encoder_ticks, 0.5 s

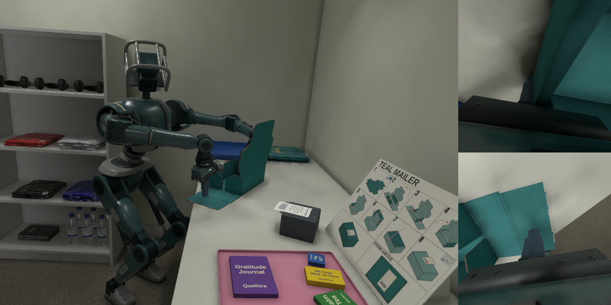R joints 98 40 -103 89 -80 77 -130, 511 -183 37, 1 11 -99, -4 -99 -11, 0. L joints 83 33 -86 76 96 -102 42, 490 195 21, -29 1 -96, -3 -100 0, 9. Torso joints 260. Base. Camera 1107 -1132 502, -45 86 -25, 87 48 7
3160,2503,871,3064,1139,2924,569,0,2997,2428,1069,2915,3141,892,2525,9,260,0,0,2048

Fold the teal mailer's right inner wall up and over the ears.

3146,2512,834,3014,1097,2943,514,0,2978,2410,1059,2867,3161,874,2505,6,259,0,0,2048
